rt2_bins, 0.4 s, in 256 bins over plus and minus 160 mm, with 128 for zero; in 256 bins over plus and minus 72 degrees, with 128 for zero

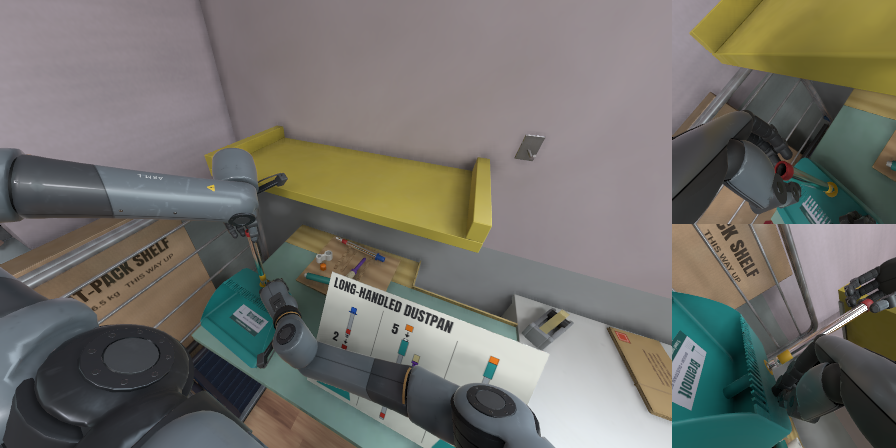R 404 390 917, 54 37 -76, 25 79 56, 0, tips 14 48 120, 24 52 125, 6 54 126, -13 47 121. L 425 461 1112, -4 -10 -99, -35 -93 11, 29, tips 17 -25 124, 26 -70 124, 6 -70 125, -15 -70 121. Head 29 38. Camera 123 39 1506, 69 38 -61, 48 -88 0

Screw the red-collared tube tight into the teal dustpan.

0 128 128 128 128 128 128 255 128 128 128 128 128 128 128 128 128 128 128 128 128 128 128 128 128 127 212 128 123 128 128 133 128 128 134 128 128 133 128 128 128
